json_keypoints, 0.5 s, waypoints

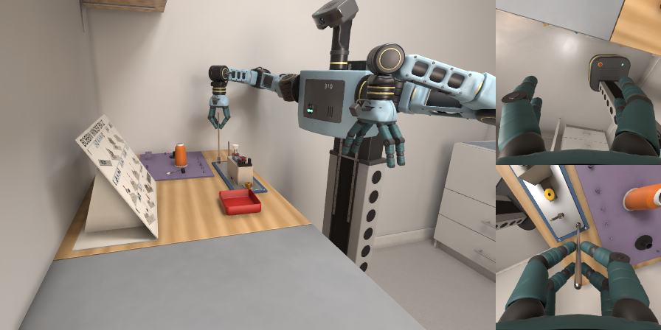R 334 -398 181, 0 0 -100, 79 -61 0, 4, tips 19 -10 131, 19 10 131, -19 6 131, -19 -8 131. L 285 360 219, 0 0 -100, 0 -100 0, 112, tips 19 66 131, 19 -66 131, -19 -66 131, -19 66 131. Base. Camera 920 826 406, -49 -82 -29, -86 51 2
{"right": {"points": [334.3, -397.4, 300.7, 324.4, -390.3, 180.7, 343.3, -405.0, 180.7], "thumb": [18.5, -9.9, 131.2], "index": [18.6, 10.2, 131.5], "middle": [-18.6, 6.4, 131.1], "ring": [-18.6, -7.8, 131.0]}, "left": {"points": [285.6, 359.6, 339.4, 285.4, 293.9, 219.4, 285.3, 425.6, 219.5], "thumb": [18.6, 66.1, 131.0], "index": [18.6, -66.1, 131.0], "middle": [-18.6, -66.1, 131.0], "ring": [-18.6, 66.1, 131.0]}, "base": [0.0, 0.0, 0.000]}

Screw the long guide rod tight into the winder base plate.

{"right": {"points": [329.2, -375.4, 301.1, 332.8, -366.7, 181.0, 324.3, -385.2, 181.1], "thumb": [18.5, 1.6, 125.9], "index": [18.6, -9.6, 122.5], "middle": [-18.6, -8.9, 123.1], "ring": [-18.6, 7.6, 123.0]}, "left": {"points": [285.5, 359.4, 339.5, 285.3, 293.7, 219.5, 285.2, 425.4, 219.6]}, "base": [0.3, 0.0, -0.001]}
